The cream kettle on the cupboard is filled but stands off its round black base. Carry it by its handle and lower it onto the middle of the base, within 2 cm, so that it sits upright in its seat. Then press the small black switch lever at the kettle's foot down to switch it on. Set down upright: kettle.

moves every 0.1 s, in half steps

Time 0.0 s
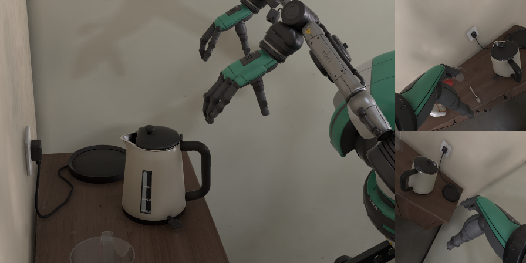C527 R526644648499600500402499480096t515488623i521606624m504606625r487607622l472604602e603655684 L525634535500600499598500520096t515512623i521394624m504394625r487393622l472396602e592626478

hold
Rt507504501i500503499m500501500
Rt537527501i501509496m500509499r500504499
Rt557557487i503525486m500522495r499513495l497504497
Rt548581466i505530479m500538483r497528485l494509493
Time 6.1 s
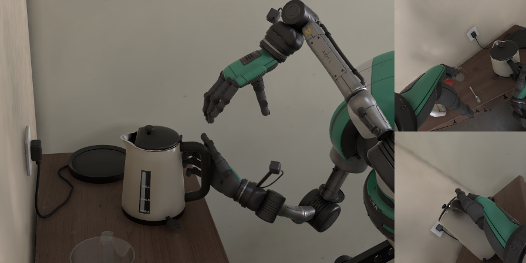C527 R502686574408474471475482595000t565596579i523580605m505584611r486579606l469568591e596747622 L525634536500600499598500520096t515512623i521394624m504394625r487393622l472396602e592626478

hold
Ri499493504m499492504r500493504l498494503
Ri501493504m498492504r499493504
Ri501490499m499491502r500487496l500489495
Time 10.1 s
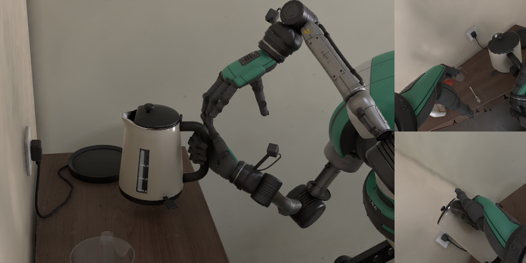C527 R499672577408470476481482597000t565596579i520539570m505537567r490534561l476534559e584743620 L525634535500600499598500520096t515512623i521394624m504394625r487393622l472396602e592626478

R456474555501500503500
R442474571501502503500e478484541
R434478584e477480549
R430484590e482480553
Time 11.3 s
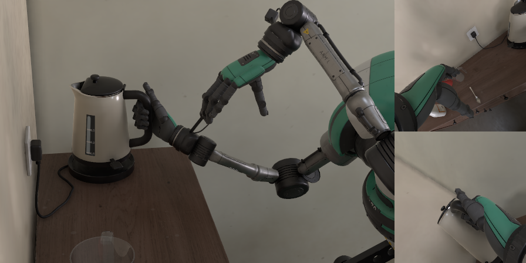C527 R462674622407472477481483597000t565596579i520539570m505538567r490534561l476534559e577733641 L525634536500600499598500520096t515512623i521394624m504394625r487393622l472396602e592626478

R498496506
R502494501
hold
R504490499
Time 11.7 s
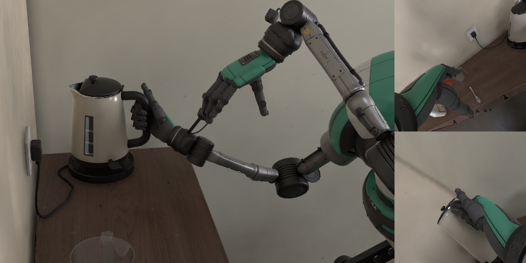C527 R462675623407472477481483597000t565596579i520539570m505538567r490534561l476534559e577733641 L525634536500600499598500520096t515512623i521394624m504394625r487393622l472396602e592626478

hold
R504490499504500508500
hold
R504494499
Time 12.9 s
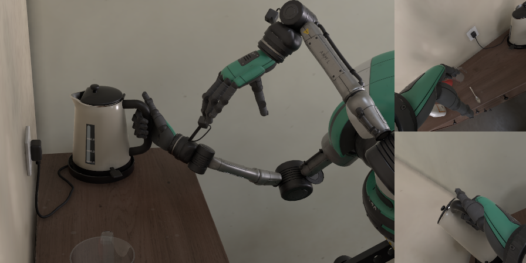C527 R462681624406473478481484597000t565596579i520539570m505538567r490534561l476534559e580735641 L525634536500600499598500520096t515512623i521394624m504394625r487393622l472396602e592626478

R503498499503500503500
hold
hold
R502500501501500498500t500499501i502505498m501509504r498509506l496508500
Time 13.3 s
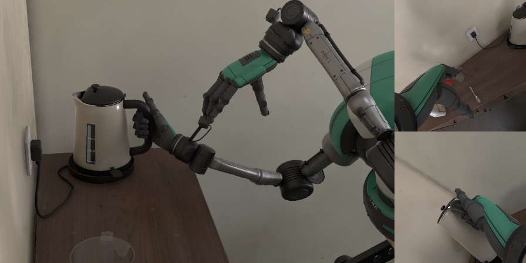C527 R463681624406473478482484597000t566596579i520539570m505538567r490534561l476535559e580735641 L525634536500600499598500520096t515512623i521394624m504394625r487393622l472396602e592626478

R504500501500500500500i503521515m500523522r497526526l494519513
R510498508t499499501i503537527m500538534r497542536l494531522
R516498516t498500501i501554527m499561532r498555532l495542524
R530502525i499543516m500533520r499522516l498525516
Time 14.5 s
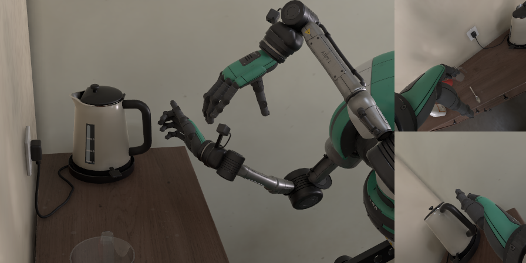C527 R482688619400503506505473596000t564595580i523581605m505585611r487578606l468569591e584740635 L525634535500600499598500520096t515512623i521394624m504394625r487393622l472396602e592626478

R461522415518526439500
R446520423517518436500e410450411
R438518433515514435500e411432430
R436516445514510439500e423428432
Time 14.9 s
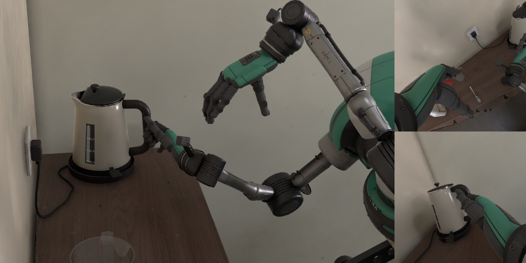C527 R471694603414545525505459591000t564595580i523580605m505585611r487578606l468569591e565730615 L525634535500600499598500520096t515512623i521394624m504394625r487393622l472396602e592626478

R442514451512506445500e442430432
R457512465508502458500e460446449
R472506478505500472500
R486504491
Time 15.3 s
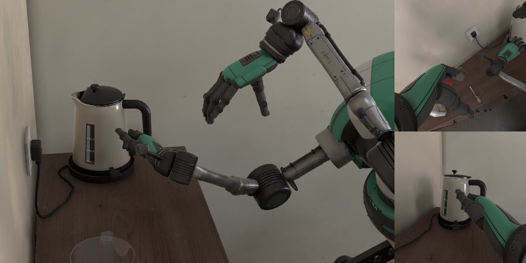C527 R462698595433568531493453588000t564595580i523580605m505585611r487578606l468569591e556718604 L525634535500600499598500520096t515512623i521394624m504394625r487393622l472396602e592626478

R496498499499498496500
hold
hold
hold
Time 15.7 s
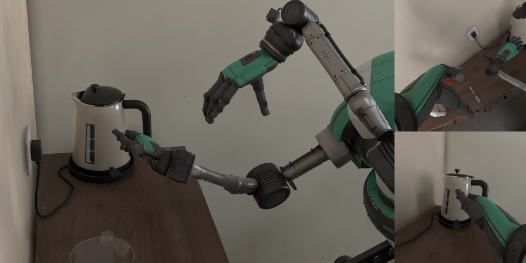C527 R462698595435569530492453588000t564595580i523580605m505585611r487578606l468569591e556717604 L525634536500600499598500520096t515512623i521394624m504394625r487393622l472396602e592626478

Rt500501499i500507504m500503502r500501501
Rt497504497i501528509m500520508r500510506l500503502
Rt495506496i502545503m500542508r498531509l498517507
Rt496505496i503549488m500555493r497551500l495535505
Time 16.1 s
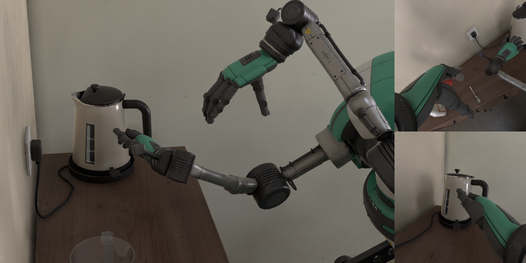C527 R462698595434569530492453588000t562599578i524610614m505608621r486592613l468575595e556718604 L525634536500600499598500520096t515512623i521394624m504394625r487393622l472396602e592626478

Rt494505497i503532484r497548489l494541496
Ri502515488m500520487r498529486l495531489
Rt497501500i500503497m500508493r499510492
Rt500497504i496489511m500498502r499503497
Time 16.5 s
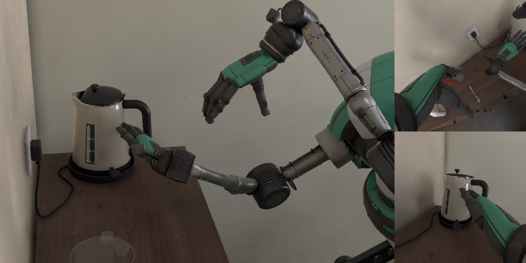C527 R462698595434569530492453588027t556604575i527642598m504649606r483641602l461619589e556718604 L525634535500600499598500520096t515512623i521394624m504394625r487393622l472396602e592626478

Rt500485510i490461527m499459519r500478514l500495505
Rt492471513i491430527m500412506r504428514l505462516
Rt480460507i495427514m502409467r507405478l513428498
Rt470458495i500447500m502444450r506431452l515432466
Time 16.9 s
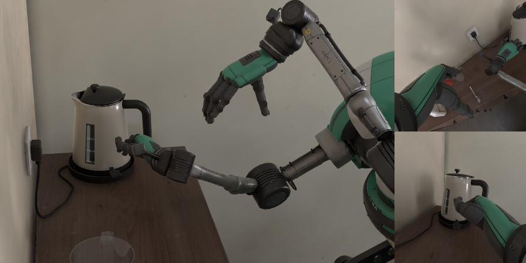C527 R462698595434569530492453588000t545576588i516575629m504561610r487565612l473576603e556718604 L525634536500600499598500520096t515512623i521394624m504394625r487393622l472396602e592626478

Rt478469494i501473496m502483465r503475455l504462460
Rt487485495i501490497
Rt494494499i500498500m500499497r500500493l503500494
R499500502t497498499l502501496
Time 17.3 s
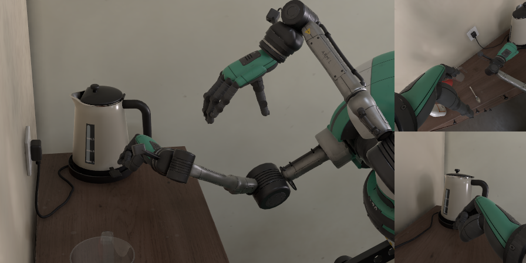C527 R462698595434569530492453588000t523546582i517549625m506544575r490540567l476538563e556718604 L525634535500600499598500520096t515512623i521394624m504394625r487393622l472396602e592626478

R495504509t498498499l501501496
R492512518500502500500i500498499
R487522532t499499499
R484528541501504503500
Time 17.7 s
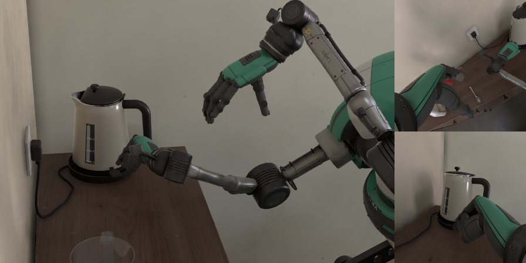C527 R460701599435569531492453588000t521544581i517546624m506543575r490540566l477539559e556718605 L525634535500600499598500520096t515512623i521394624m504394625r487393622l472396602e592626478

R485532537
R489532526i500502501
R495530515i500502501
R498526506
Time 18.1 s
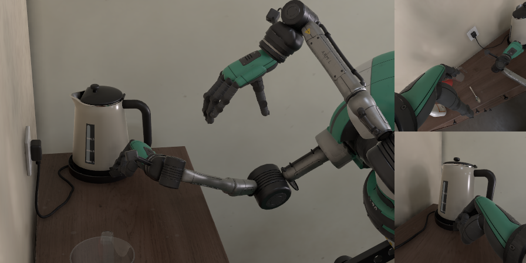C527 R458708605434568532494453588000t521544580i518547624m506543575r490540566l477539559e558721608 L525634536500600499598500520096t515512623i521394624m504394625r487393622l472396602e592626478

R500520500
R501518498
R503516499
R502520501
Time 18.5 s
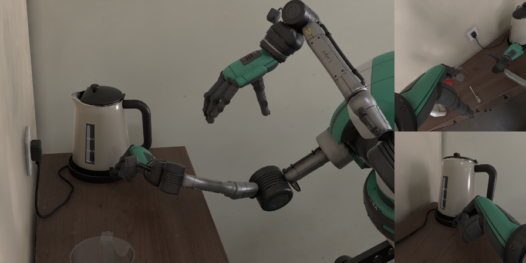C527 R458711605434568532494453588000t521544580i518548625m506543575r490540566l477539559e559722609 L526634535500600499598500520096t515512623i521394624m504394625r487393622l472396602e592626478

R499518502e500502506
R497510501
R497510501i499500500
hold
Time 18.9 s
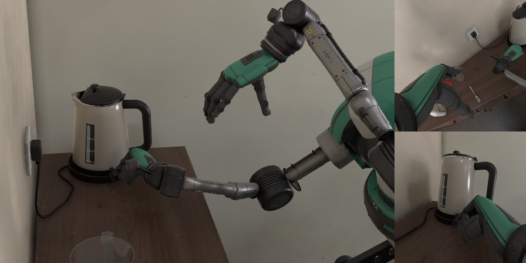C527 R458712604434567532494452588000t521544580i517549625m506543575r490540566l477539559e559723609 L526634535500600499598500520096t515512623i521394624m504394625r487393622l472396602e592626478

Ri499499500
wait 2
R499506504i500498499
R499498504i500497499
R499484502
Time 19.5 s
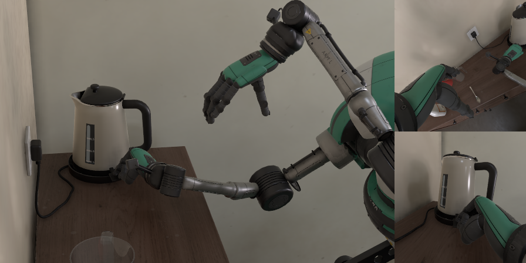C527 R458712605434568532494452588000t521544580i517548625m506543575r490540566l477539559e559723609 L525634535500600499598500520096t515512623i521394624m504394625r487393622l472396602e592626478

R501468496i500497499
R510454482i500501500
R517452468
R525450451
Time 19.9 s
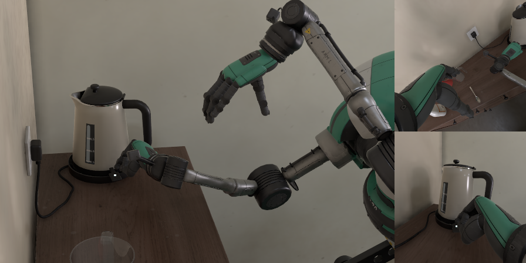C527 R459704601434568532494453588000t521544580i517547624m506543575r490540566l477539559e557720607 L525634536500600499598500520096t515512623i521394624m504394625r487393622l472396602e592626478

R531452439e490478465
R536454430e492476461
R536460430e495478458
R529470444e496482467
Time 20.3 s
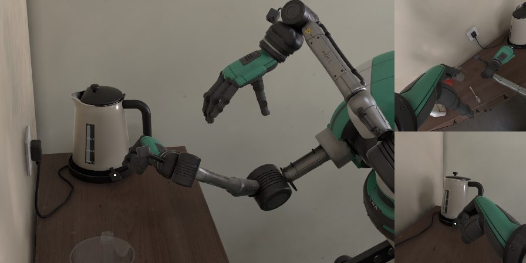C527 R466695587434568532494453588000t521544580i517548624m506543575r490540566l477539559e556716599 L525634535500600499598500520096t515512623i521394624m504394625r487393622l472396602e592626478

R518482464e492484485
R508492484
hold
hold
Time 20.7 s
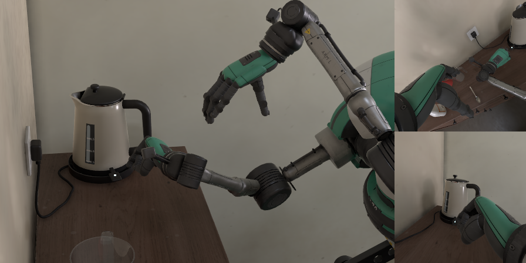C527 R469693582434568532494453588000t521544580i517548624m506543575r490540566l477539559e555714597 L525634536500600499598500520096t515512623i521394624m504394625r487393622l472396602e592626478

hold
Ri500498500
Rt500501508i499507502m500500504r500500501
Rt498492529i499526505m499502520r500499513l501498506
Rt496468542i501542503m498522541r499507537l501500526
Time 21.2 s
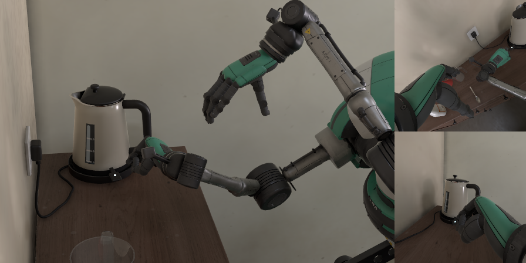C527 R469693582434568532494453588000t520541601i516566628m505543590r490538576l478537564e555714597 L525634536500600499598500520096t515512623i521394624m504394625r487393622l472396602e592626478

Rt495449532i501544498m498555543r498544552l497525546
Rt497456513i502526497m499552527r498561539l493560536
Rt498474499i502519495m500534507r499550515l493559515
Rt499489498i504510497m500517500r500526500l498538495
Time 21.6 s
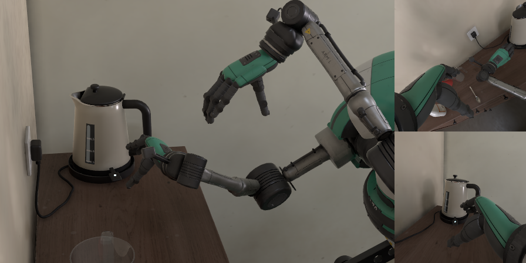C527 R469693582434568532494453588094t515491624i519600626m504599626r488598623l471595607e555714597 L525634536500600499598500520096t515512623i521394624m504394625r487393622l472396602e592626478

Rr500512498l500514494
Rl501506497
hold
hold
